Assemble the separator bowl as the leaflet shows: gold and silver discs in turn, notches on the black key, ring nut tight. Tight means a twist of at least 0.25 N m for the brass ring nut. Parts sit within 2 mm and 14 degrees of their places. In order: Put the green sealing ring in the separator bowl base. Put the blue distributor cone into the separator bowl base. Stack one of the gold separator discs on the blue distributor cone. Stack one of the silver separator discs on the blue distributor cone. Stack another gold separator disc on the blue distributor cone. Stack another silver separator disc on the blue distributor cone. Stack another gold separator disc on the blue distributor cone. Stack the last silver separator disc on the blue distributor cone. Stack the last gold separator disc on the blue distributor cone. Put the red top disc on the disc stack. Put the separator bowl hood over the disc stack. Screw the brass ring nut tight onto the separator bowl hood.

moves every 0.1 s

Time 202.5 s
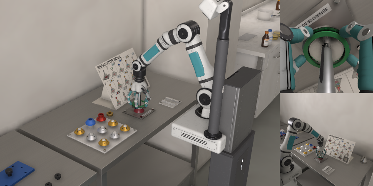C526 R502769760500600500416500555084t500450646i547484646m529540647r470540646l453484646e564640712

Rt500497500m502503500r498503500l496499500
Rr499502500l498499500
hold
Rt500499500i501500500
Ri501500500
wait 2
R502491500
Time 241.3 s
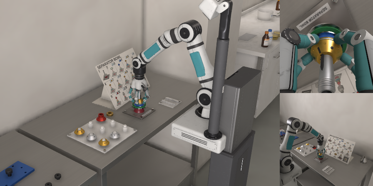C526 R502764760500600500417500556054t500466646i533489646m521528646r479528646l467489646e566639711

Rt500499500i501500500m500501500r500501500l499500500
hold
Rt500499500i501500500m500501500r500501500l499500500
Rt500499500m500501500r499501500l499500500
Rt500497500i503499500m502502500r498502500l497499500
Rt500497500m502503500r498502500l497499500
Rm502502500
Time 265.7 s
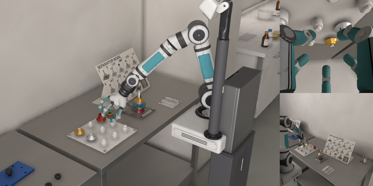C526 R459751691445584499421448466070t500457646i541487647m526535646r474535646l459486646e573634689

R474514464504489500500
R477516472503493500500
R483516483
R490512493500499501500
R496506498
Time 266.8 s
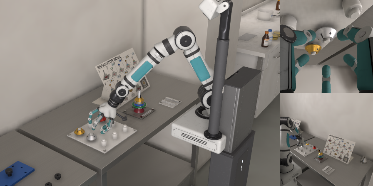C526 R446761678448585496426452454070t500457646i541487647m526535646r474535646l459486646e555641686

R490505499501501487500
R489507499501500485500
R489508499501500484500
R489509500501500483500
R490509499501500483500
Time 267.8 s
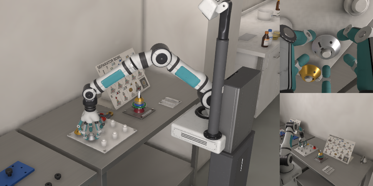C526 R437773677499600500412499453070t500457646i541487647m526535646r474535646l459486646e528663684

R501509500m495494500r505493500l508503500
R501505500500500500500t500504500i495501500m497497500r503496500l504501500
R501502500t500504500i495501500m497496500r503496500l505501500
Rt500504500m498497500r502497500l504501500
Rt500504500i497501500
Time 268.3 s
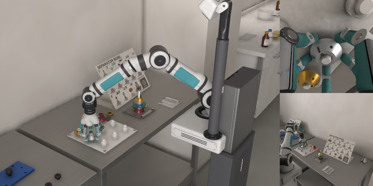C526 R437777677500600500412500453057t500464646i534489647m521529647r479529647l466489647e526664684

Rt500502499i495502498m498497498r503496498l504502498
Rt500506498i489504496m494492496r506492496l510503496
R501498501t500509496i484505494m491487494r509487494l515505494
R501491501i485505494m491488495r509488495
R502481501m492489495
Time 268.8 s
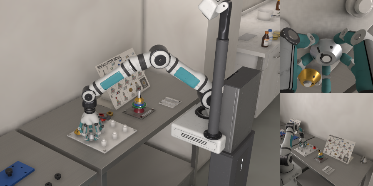C526 R437775677500600500412500453054t500465646i533489646m520528646r479528646l467489646e527664684

R503472502r509489495
R506466506500501500500
R515464517500505500500
R523467529500510500500
R529473537500514500500
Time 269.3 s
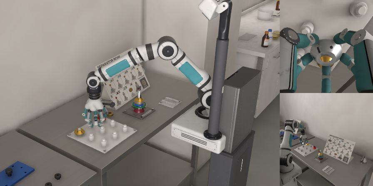C526 R444758687500600500407500463054t500465646i533489646m520528646r479528646l467489646e536654687

R531480540500517500500
R532484540500518499500
R533486540500518499500
R533486541500518500500
R533486541500519500500
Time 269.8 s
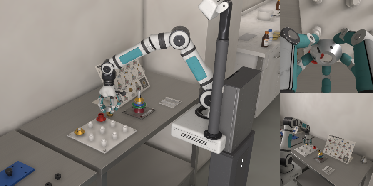C526 R462749709499600499400499497054t500465646i533489646m520528646r479528646l467489646e552643695

R533486541501519499500
R532486541501518499500
R532487541500518499500
R533488541500518500500
R533489542501518500500
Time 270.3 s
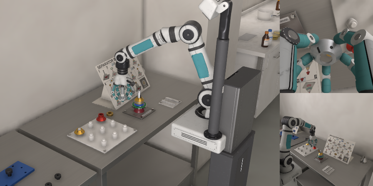C526 R480743732499600500405499532054t500465646i533489646m520528646r479528646l467489646e565637699

R533491542501518499500
R533494542500517499500
R533497542500516500500
R532501539501512500500
R528503534501507499500
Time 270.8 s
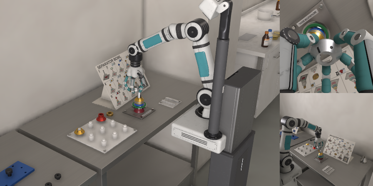C526 R497742754500600500418500557054t500465646i533489646m520528646r479528646l467489646e573635703

R521503525500504499500
R513502516
R507500507501500500500
R503499502
hold
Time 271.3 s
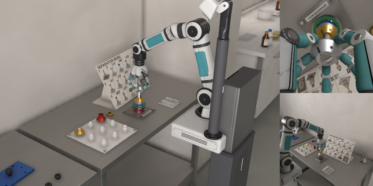C526 R502743760500600500419500559054t500465646i533489646m520528646r479528646l467489646e575635704

hold
hold
R501506500
R501513499
R501517499
R501518500
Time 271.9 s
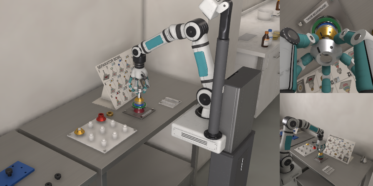C526 R502748760500600500419500559054t500465646i533489646m520528646r479528646l467489646e573636706

R501521500
R502523500
R502521500
R501516500
R501512500
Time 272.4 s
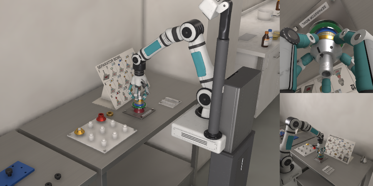C526 R502759760500600500419500559053t500465646i533489646m520528646r480528646l467489646e568638709

R502508500t500506498i489504496m494492497r507492496l511503496
R502504500t500502499i496501499m498497499r502497499l504501499
Rt500499500i501500500m500501500r500501500l499500500
hold
Rt500499500i501500500m500501500r500501500l499500500
Rt500499500m501500500r499501500l499500500
Rt500498500i502499500m501502500r499502500l498499500
Rt500498500m502502500
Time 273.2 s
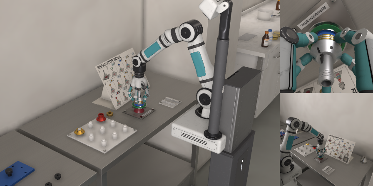C526 R502762760500600500419500559059t500462646i535488646m522530646r478530646l464488646e567639710

R501499500t500499500m501501500r499501500
Rt500499500i502499500m501501500r499501500l498500500
Ri502500500m501501500r499501500l498500500
Rt500499500r499502500
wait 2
Rt500499500
R501498500
R501491500t500499500
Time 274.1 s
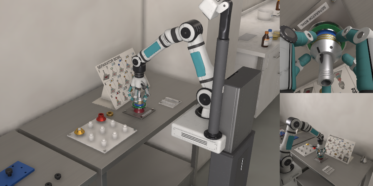C526 R502761760500600500419500559064t500460646i538488647m523532646r476533646l462488646e567639710

R501481500
R502469500t500500501
R501460499t500497500i503499500m502503500r498502500l497499500
R494459491501502502500
R485464483503504505500t500498500
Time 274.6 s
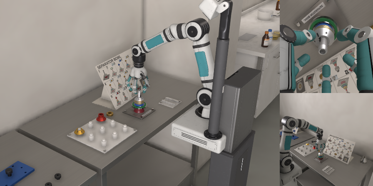C526 R500745759499600501420498560069t500458646i540487647m525534646r475534646l460487646e574635704

R480479477504507508500
R479494475504510511500
R480501475503512512500
R481502477503513513500
R482504478501513513500
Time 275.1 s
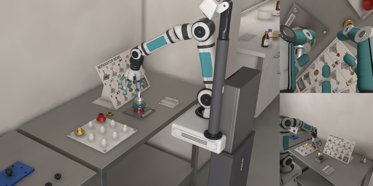C526 R487740745478597512438477575070t500457646i541487647m526535646r475535646l459487646e580633696

R482504478500512514500
R482505479499512514500
R483504479498512514500
R483504479497511514500
R483505479496510514500
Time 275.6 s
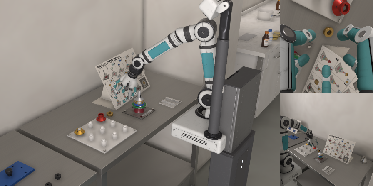C526 R475743733458589516464467587070t500457646i541487647m526535646r475535646l459487646e583632693

R482505479494510514500
R481505478492511512500
R479505476490512509500
R477506475488512506500
R477506475487511504500
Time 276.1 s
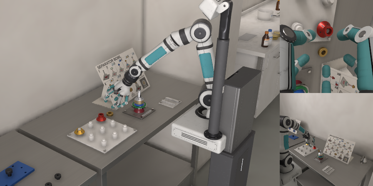C526 R464746721446583513488477596070t500457646i541487647m526535646r475535646l459487646e577633693

R478505475486511504500
R478504475486511504500
R477505474486511503500
R476506474487512502500
R475507474488512502500
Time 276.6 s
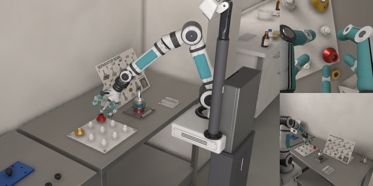C526 R449750705444583504513504599070t500457646i541487647m526535646r474535646l459487646e566636693

R474508473488513502500
R473509472488513502500
R472512474491510501500
R473515478494507500500
R479514486
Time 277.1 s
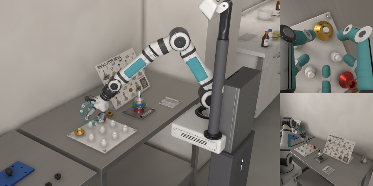C526 R433758692443582501532521593070t500457646i541487647m526535646r474535646l459487646e551643690

R488511494499501501500
R496505498
hold
hold
hold
R497502501500500498500
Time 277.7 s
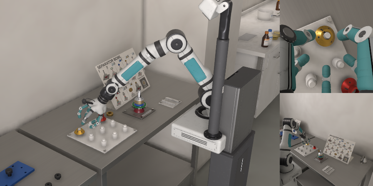C526 R430760691443582501532521592070t500457646i541487647m526535646r474535646l459487646e547646689

R493504501500500495500
R490506500500500490500
R489506500500500486500
R489506500500500484500
R488507500500500483500
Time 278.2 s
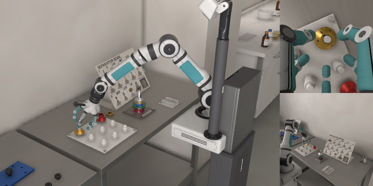C526 R426764691458591501535515592070t500457646i541487647m525535646r474535646l459487646e537653689

R488508500499500483500
R489509500499500483500
R491510501500500483500
R493512500500500484500
R496513500500500488500
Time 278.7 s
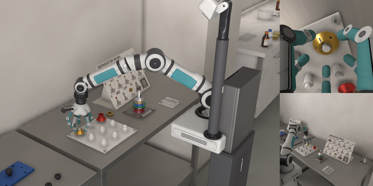C526 R419770691493600500538503592070t500457646i541487647m525535646r474535646l459487646e520673689

R498514500500500493500t500501500i498500500m499499500r501499500l501500500
R500513500500500497500t500505500i495501500m497497500r503496500l504501500
R501510500m495494500r505494500
R502505500t500504500i495502500m498497500r503497500l504501500
R502502500t500504500i495502500m498497500r503496500l504501500
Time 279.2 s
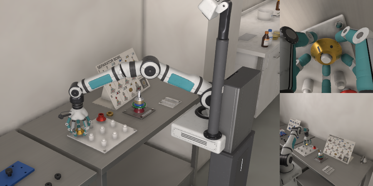C526 R419777691500600500539500592061t500461646i537488647m522532646r478531646l462488646e516681689

Rt500504500i495502500m498497500r502497500l504501500
Rt500504500l504501500
Rt500501500i498501499m500499500l502501500
Rt500505498i492503497m496494498r505493497l507502498
R501498501t500509496i486505494m493490495r509488494l512504495
R501491501t500510496i485505494m491488494r510487494l514505494
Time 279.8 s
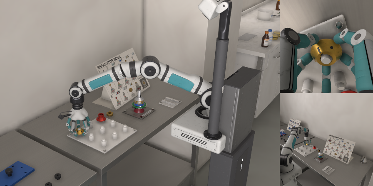C526 R419777691500600500538500592054t500465646i533489646m521529646r479528646l467489646e516681690

R502483500i485505494m492489495
R503474501
R506468503500499500500
R515465512500495500500
R525467520500491499500
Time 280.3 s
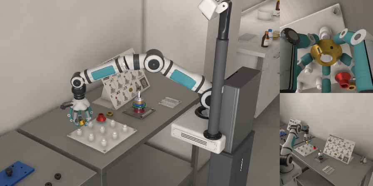C526 R422764693500600500535500594054t500466646i533489646m521528646r480528646l467489646e521672690

R531473526500487499500
R533481528500484500500
R534486527500483500500
R534487527500483499500
R533488528500483499500
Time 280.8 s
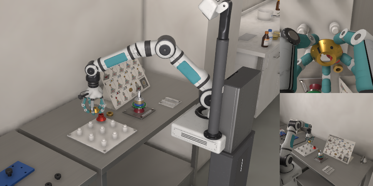C526 R439753708500600500506500600054t500466646i533489646m521528646r480528646l467489646e535655696

R534489528500483500500
R534489528500483500500
R534488528500483499500
R533488527501483499500
R533488527501483500500
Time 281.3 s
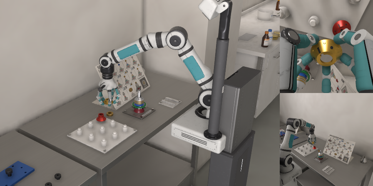C526 R459747724500600500470500595054t500466646i533489646m521528646r480528646l467489646e549645700

R534489528500483500500
R534489528500483499500
R534490528500483499500
R534491528500483500500
R534492528500483500500
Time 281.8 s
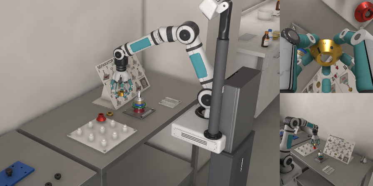C526 R478742740499600500441500581054t500466646i533489646m521528646r480528646l467489646e562639702

R535494528501483499500
R536497529501483499500
R536499530500484500500
R534501528500489500500m491490496l512504496
R531503525500494499500
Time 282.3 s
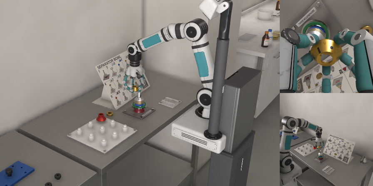C526 R496742755499600500421500562054t500466646i533489646m520528646r479528646l467489646e572636704

R523503519500497499500
R515502512
R508500506501500500500
R504499501
hold
